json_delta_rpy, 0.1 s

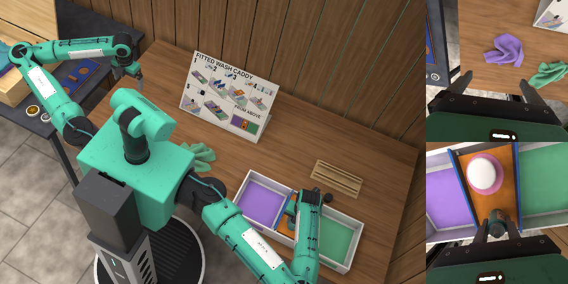R 264 -549 99, -1 1 -100, 0 -100 -1, 37. L 425 310 274, -1 0 -100, -1 -100 0, 110. Base. Camera -450 -455 1562, 51 21 -84, 46 -89 6

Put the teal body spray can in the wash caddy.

{"right": {"position": {"x": 0.1, "y": 0.9, "z": -1.8}, "rotation": {"roll": -0.1, "pitch": -0.4, "yaw": 0.0}, "grip": 0.49}}
